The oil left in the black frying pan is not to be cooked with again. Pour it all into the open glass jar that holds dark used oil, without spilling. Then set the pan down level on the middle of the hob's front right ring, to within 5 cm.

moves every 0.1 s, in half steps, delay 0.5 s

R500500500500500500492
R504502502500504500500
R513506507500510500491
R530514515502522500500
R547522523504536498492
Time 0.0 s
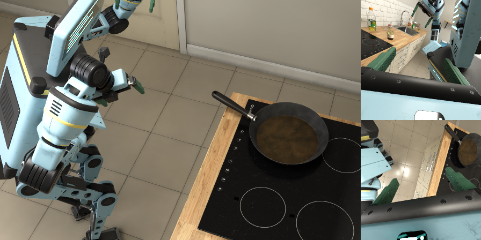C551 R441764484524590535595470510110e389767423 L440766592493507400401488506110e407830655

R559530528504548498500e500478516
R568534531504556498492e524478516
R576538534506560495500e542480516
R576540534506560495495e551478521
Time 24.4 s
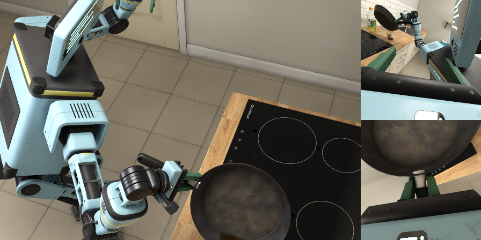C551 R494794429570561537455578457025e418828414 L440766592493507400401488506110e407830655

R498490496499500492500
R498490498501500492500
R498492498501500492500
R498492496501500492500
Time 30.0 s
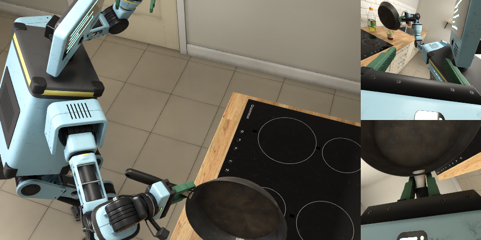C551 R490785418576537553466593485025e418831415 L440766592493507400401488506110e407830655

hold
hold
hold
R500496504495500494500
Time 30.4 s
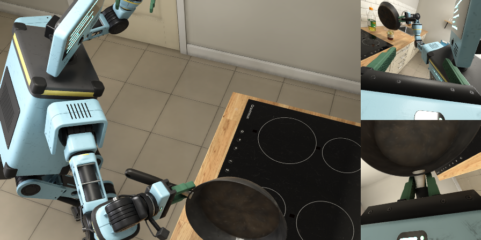C551 R490785418576537553466593485025e418831415 L440766592493507400401488506110e407830655

R501498512489500495500
R504502522484500498500
R509506527478500500500
R512510533472498503500
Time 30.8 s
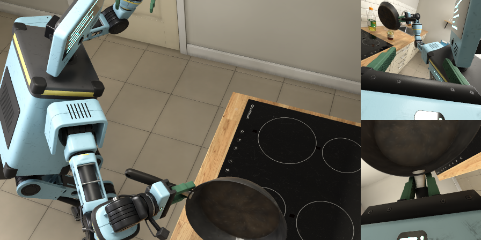C551 R490785418576537553466593485025e418831415 L440766592493507400401488506110e407830655

R512512535466498504500
R512516535464500506500
R512516533466500506500
R514516533466500506500
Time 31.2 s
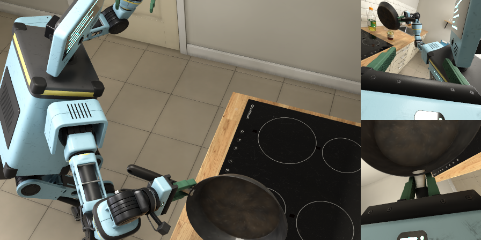C551 R491787422575545548462589476025e418830415 L440766592493507400401488506110e407830655

R514516535466500506500
R520514538464500506500
R525514542464500506500
R529514545464502506500
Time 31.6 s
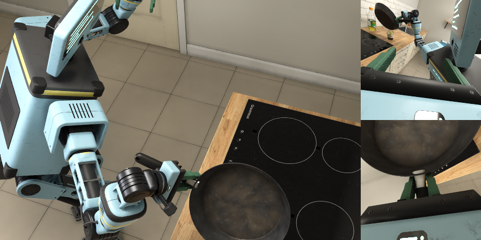C551 R494791429569563536454577455025e420825414 L440766592493507400401488506110e407830655

R531516547466506506500
R531520547467506508500
R533526549467508508500
R536532550467510508500
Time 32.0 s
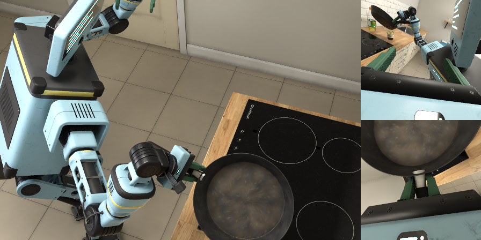C551 R498796437563576518447558438025e423819415 L440766592493507400401488506110e407830655

R538536550469512507500
R540544550469512509500e555458540
R542550552471514509500
R544560552475518509500
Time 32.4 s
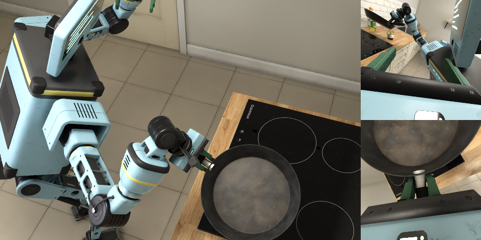C551 R505802447554584496438536430025e430809418 L440766592493507400401488506110e407830655

R543562548477520507500
R541570544482520504500
R541574540490520499500
R536582532494518497500
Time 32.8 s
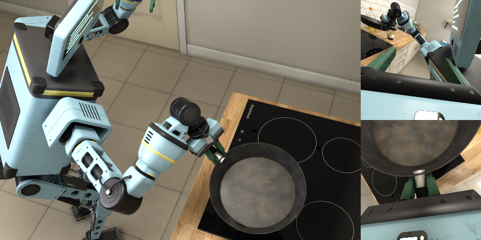C551 R514813458543586473428514432025e441800426 L440766592493507400401488506110e407831655

R529584527493516495500e539516540
R518578516493512495500e529520529
R511568509e518520516
R504550502
